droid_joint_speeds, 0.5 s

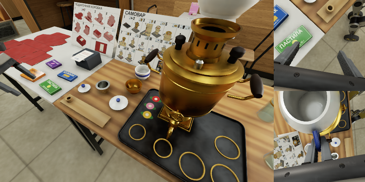R joints 140 6 -122 55 -42 113 158, 454 -105 413, -9 -16 -98, -87 50 0, 9. L joints 84 59 -88 43 -62 95 -106, 488 468 101, 0 -49 -87, -100 -1 1, 92. Torso joints 346. Base. Head 0 46. Camera 121 0 440, 69 0 -72, 0 -100 0

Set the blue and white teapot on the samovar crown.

[-0.03, 0.09, -0.02, 0.25, -0.01, -0.16, 0.12, 1.00, 0.00, 0.00, 0.00, 0.00, 0.00, 0.00, 0.00, 0.17, 0.000, 0.000, 0.000, 0.000, 0.00, 0.00]
